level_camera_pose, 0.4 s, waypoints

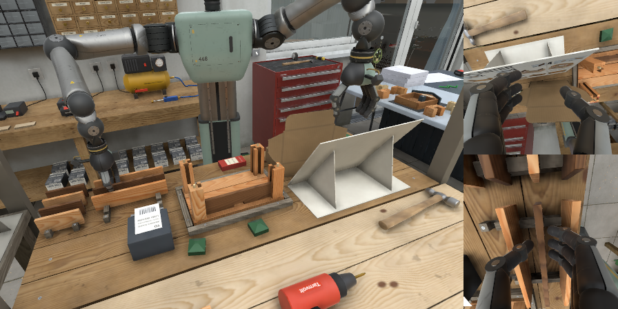R -469 570 767, 0 100 0, -34 0 94, 23, tips 0 -21 145, 23 20 147, 0 19 147, -23 20 147. L 352 308 754, 0 100 0, -99 0 -10, 64, tips 0 42 145, 23 -40 147, 0 -40 147, -23 -40 147. Base. Camera 1498, -2 51 86, 100 4 0
R383642442500600500466500594023t500500500i500500500m500500500r500500500 L588577439500600500401500490064t500500500i500500500m500500500r500500500 B500500500

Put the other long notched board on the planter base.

R383644442500600500466500594014t500504499i500496499m500496499r500496499
